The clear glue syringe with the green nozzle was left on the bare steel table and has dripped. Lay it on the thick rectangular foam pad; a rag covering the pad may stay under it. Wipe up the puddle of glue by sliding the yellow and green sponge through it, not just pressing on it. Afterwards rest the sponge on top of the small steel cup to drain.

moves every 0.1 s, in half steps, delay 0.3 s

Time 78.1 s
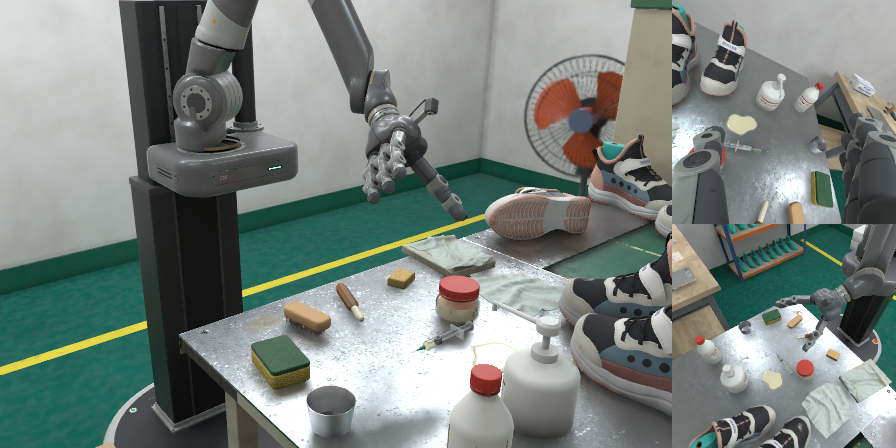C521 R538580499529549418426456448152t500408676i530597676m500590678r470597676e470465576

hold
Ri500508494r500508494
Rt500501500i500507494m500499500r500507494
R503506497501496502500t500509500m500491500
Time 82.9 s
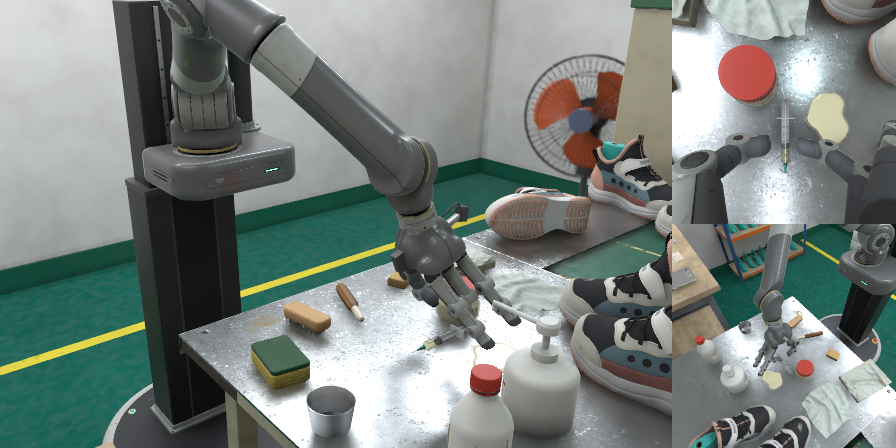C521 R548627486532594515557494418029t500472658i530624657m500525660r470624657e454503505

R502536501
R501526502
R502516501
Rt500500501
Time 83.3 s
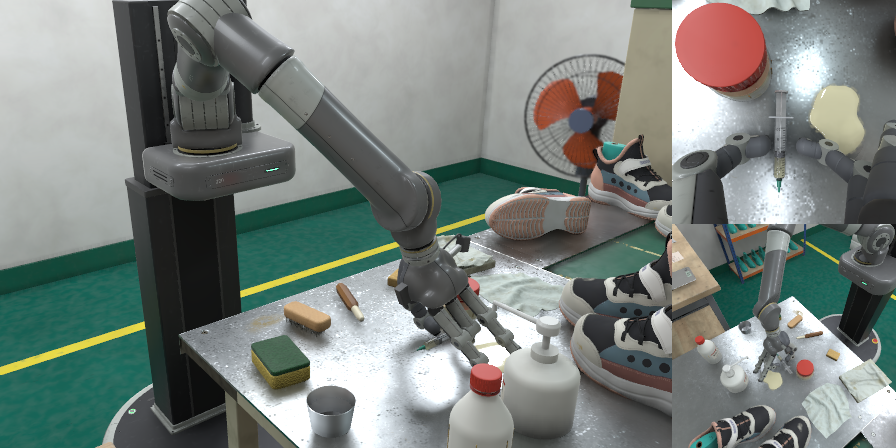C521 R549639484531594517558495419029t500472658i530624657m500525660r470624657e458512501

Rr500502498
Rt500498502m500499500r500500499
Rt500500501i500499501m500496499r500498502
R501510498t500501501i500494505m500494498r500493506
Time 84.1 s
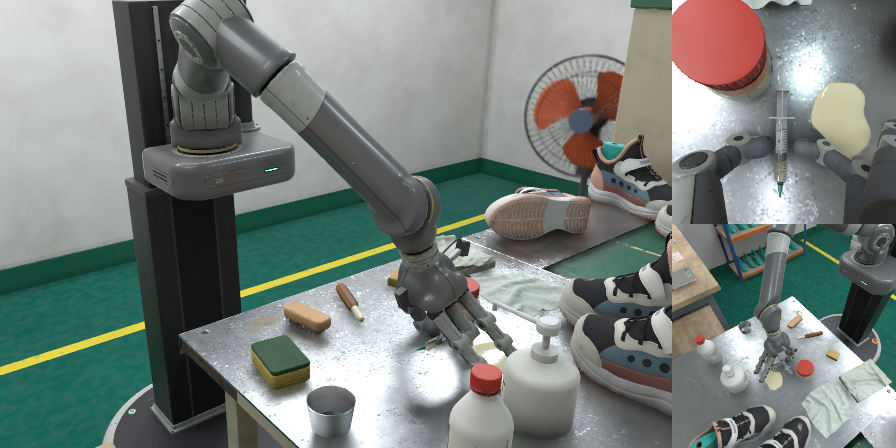C521 R549640484531594516558495419024t500473656i530622660m500521659r470624658e459513500

Rt500503500i500492506m500497500r500492506
Rt500503500i500492505m500497500r500492506
Rt500503500m500497500
Rt500504500i500498501m500496500
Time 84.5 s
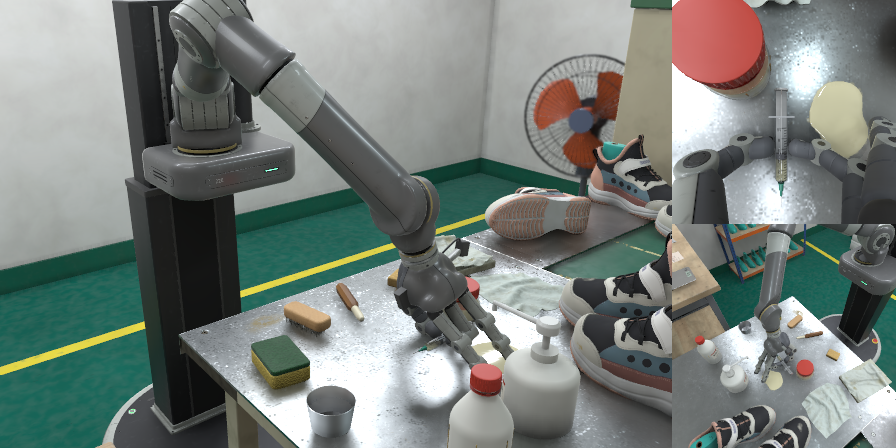C521 R549640484532594515558493419014t500477656i530612668m500515657r470621660e459513500

R501506504i500496502r500492506
R501498504t500504499i500495502m500496499
R501486504t500504499m500495498
R501468504t500504499i500495502m500494498r500492506
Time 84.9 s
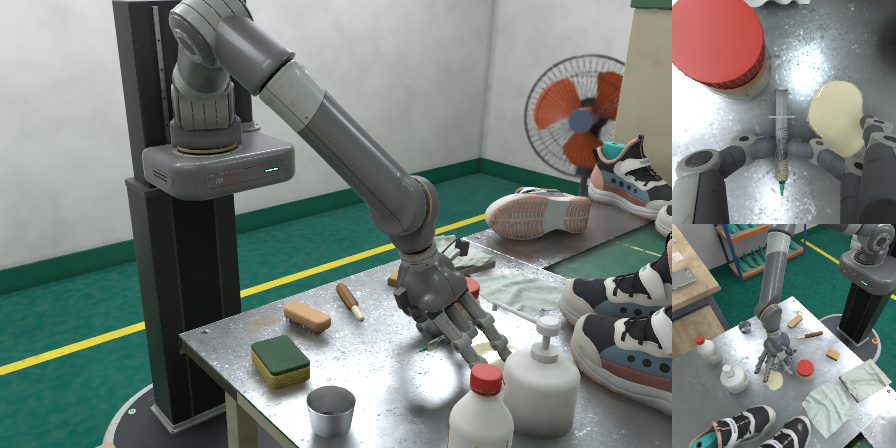C521 R549640484532594515558493419011t500479656i530605671m500514657r470620661e459513501

R501454502i500494503m500495499r500492505
R501434502t500502500i500496502m500497500r500492505
R504420507500504500500i500502499m500498500r500492505e459454519
R510424530500516500500i500506497m500497499e467442532
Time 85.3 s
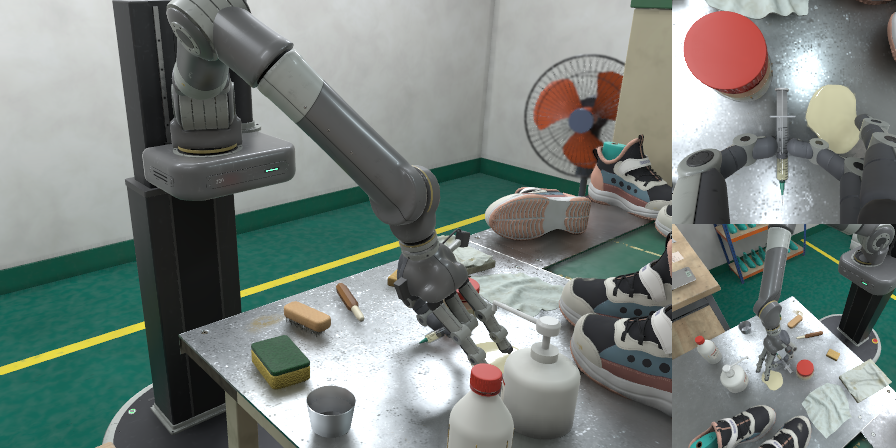C521 R549634484532594516558494419010t500480657i530599674m500514658r470612667e457510502

R510444555501526502500m500496498e480436544
R513470567499532502500t500503499i500502499m500495497r500497502
R515492569500536500500i500497501r500495502
R515502567500536500500t500504498i500495502m500494496r500495502
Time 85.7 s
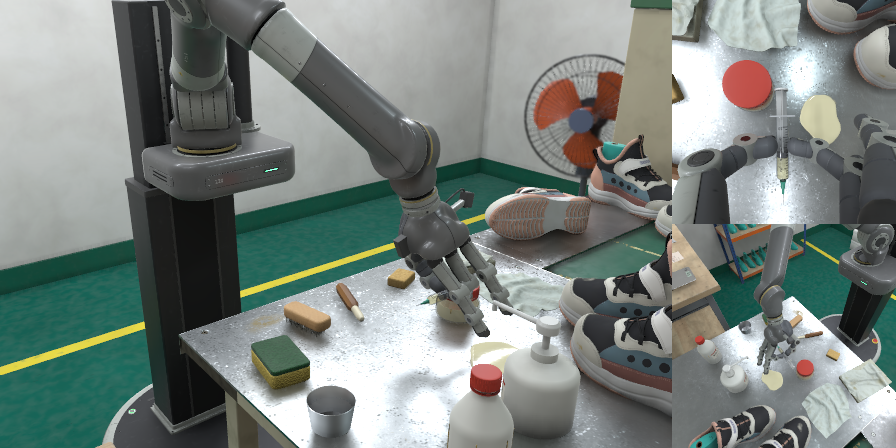C521 R550618489533594513551494414010t500480657i530600674m500514659r470604672e454499508

R514502565500534500500i500495502r500495502
R512502564502534501500r500496502
R512504564501536502500t500505498i500498501m500493497
R514504565499536502500i500498501
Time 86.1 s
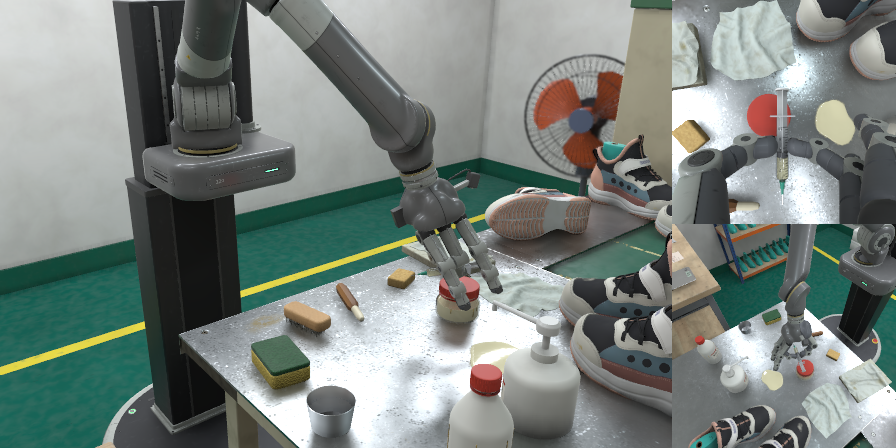C521 R553615503535594503526494404009t500480657i530598674m500513659r470598674e460486522

R515502563498536499500e524468568
R513502560500536500500e517474562
R512504558499534502500e517478562
R512504550499532502500
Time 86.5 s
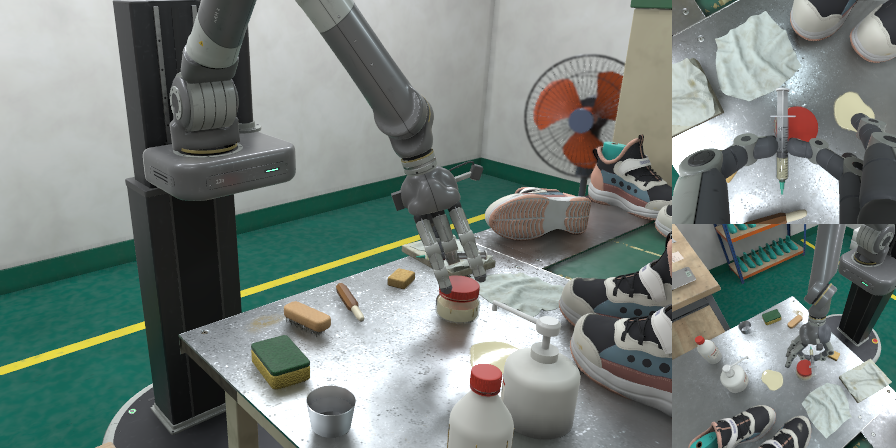C521 R555615517535594494499494400009t500481657i530595676m500513659r470595676e470477539

R511504541500530500500
R509504534500528500500
R505504531502526501500
R510502536500526500500
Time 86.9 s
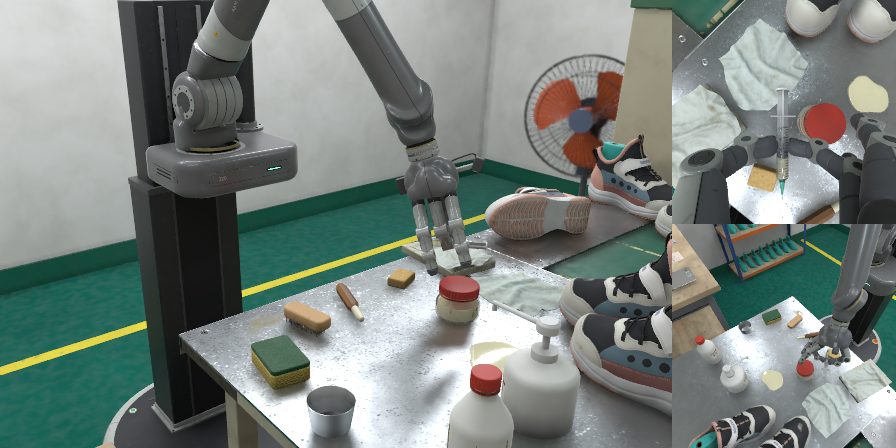C521 R558614531532594485474493404009t500481657i530595676m500513659r470595676e478474554

R515502548500528500500
R516500559500532500500
R515500561498534501500
R514502558498534501500
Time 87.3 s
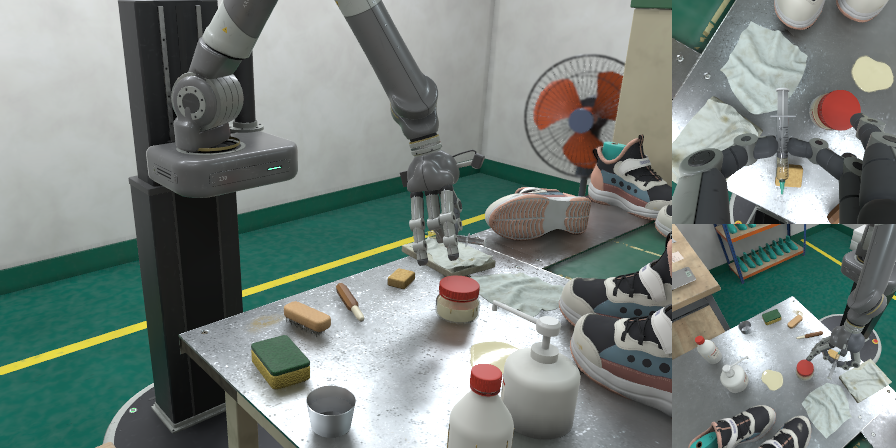C521 R559615539528594479454494411009t500481658i530595676m500513659r470595676e483473566

R516502559500534500500
R516502563500534500500
R516508565500536500500
R516524565500536500500e520520571
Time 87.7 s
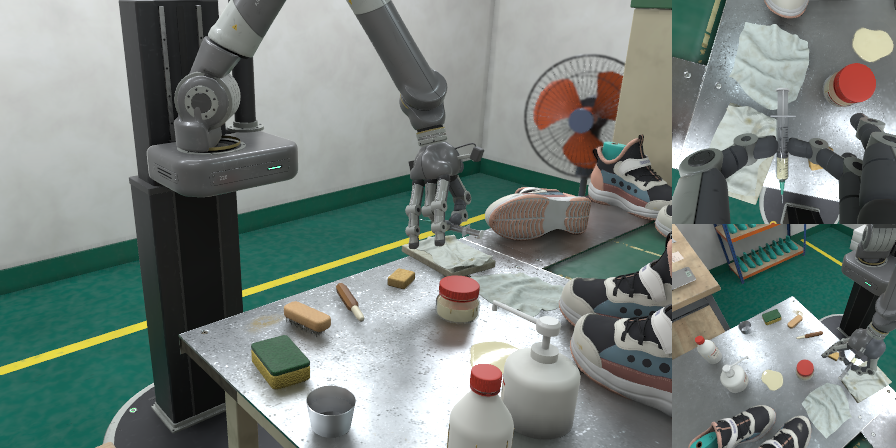C521 R561614553522594472433494426009t500481658i530595676m500513659r470595676e487473581

R515548555499528502500e528532580
R509570532499514502500e535542577
R503576509500504500500e532542566
R502562499e522532553
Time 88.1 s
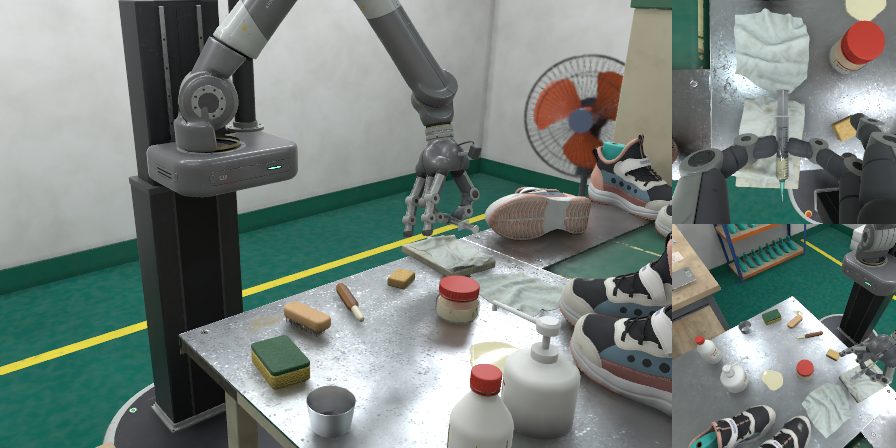C521 R564617568514594468415494447009t500481658i530595676m500513659r470595676e492477594

R501544498e509522538
R501532498500500500500e504514528
R501524498t500503499m500495497r500499500e499508523
Rt500502500i500503499m500496499r500503499
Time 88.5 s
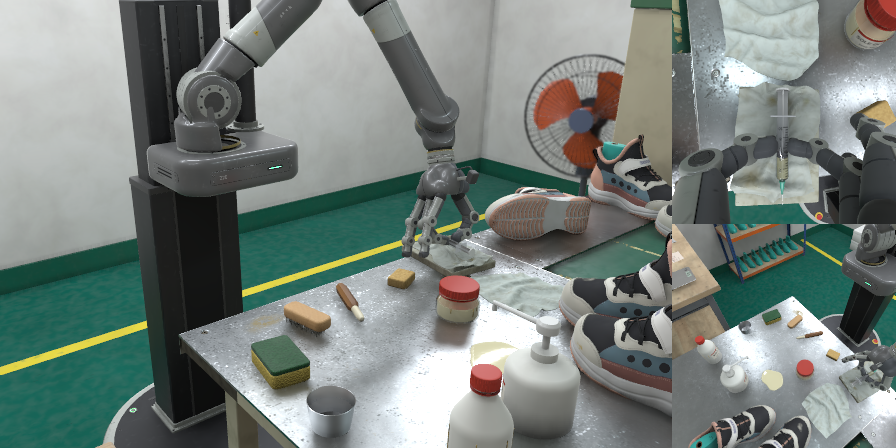C521 R565632570512594467413494451009t500481658i530595676m500513659r470595676e502487607

Rt500502499i500507497m500497499r500507497
Ri500509496r500509496
Rt500503499i500508496m500497499r500508496
hold
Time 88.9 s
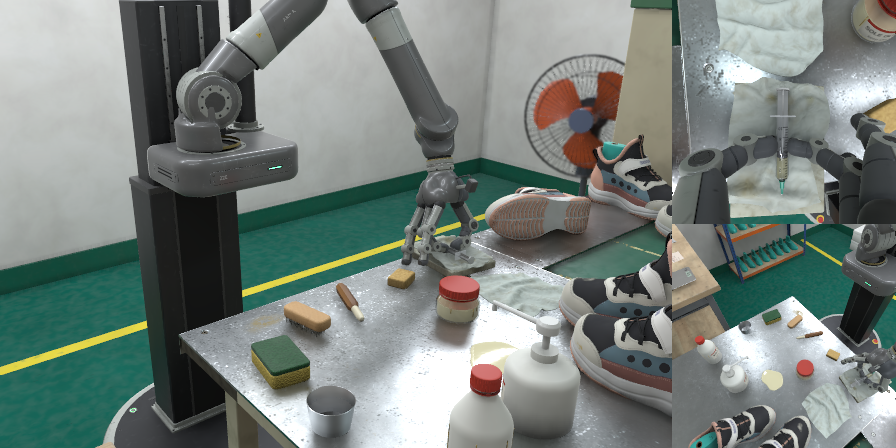C521 R565635570512594467413494451010t500480658i530596675m500514659r470596676e504491609

Ri500504498r500504498
R501504496
hold
Rr500501499
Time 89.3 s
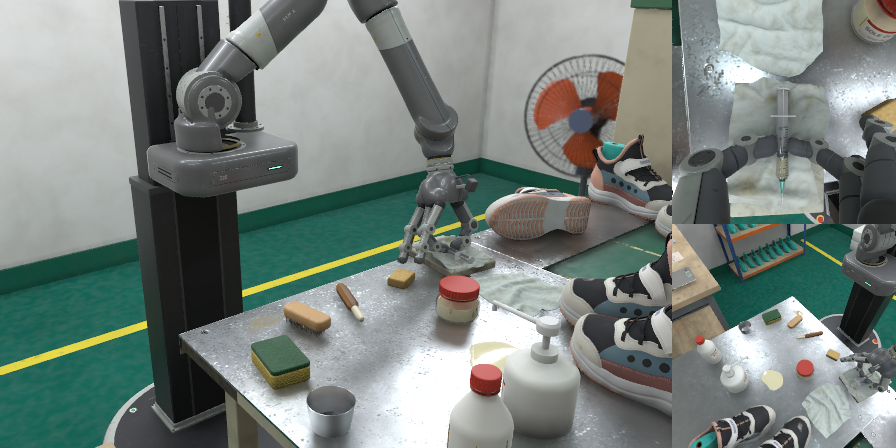C521 R565635570512594467413494451010t500481658i530605671m500514659r470605672e504491609

hold
hold
Rt500502499i500502498m500498499r500502498
Rt500499499i500508494m500502500r500508495
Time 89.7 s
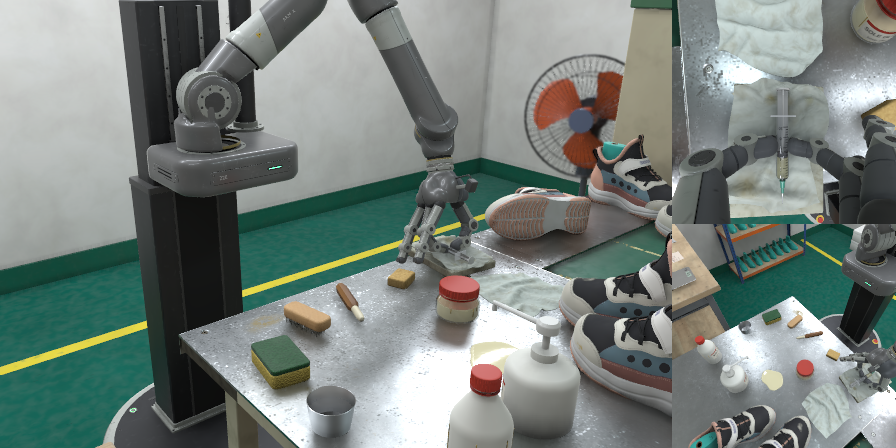C521 R565635570512594467413494451010t500481658i530607670m500514660r470607670e504491609

Rt500495500i500514490m500507500r500514490
Rt500494500i500515489m500509501r500514489
Rt500494501i500511491m500509501r500510491
Rt500496500m500505500r500506495
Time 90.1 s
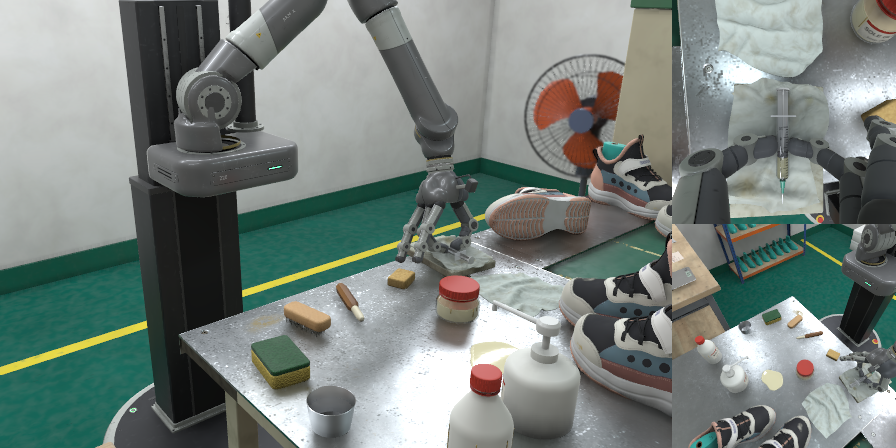C521 R565635570512594467413494451011t500480658i530611667m500515660r470612667e504491609

R502502499t500498500m500502500
hold
R502498499
R501486498
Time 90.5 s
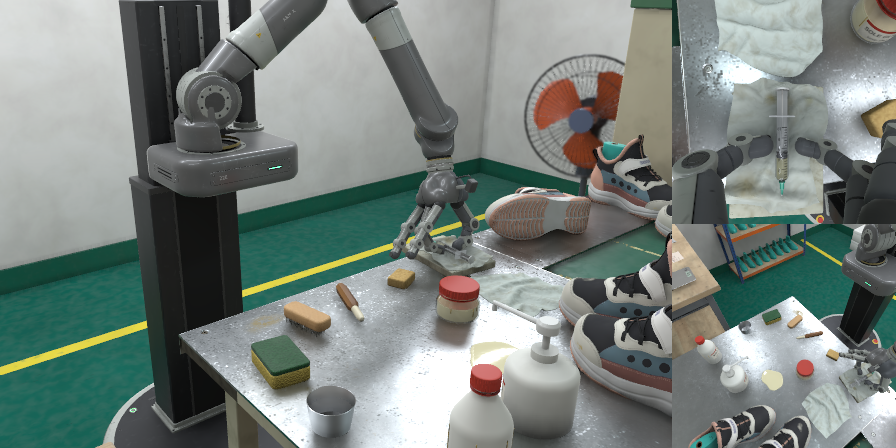C521 R564635570512594467413494451026t500475658i530624658m500524660r470624657e504491609

R501474498t500493500m500507500e470476518
R502462499t500487504m500515507e464474523
R502454501t500485508m500516509e459468519
R502454499
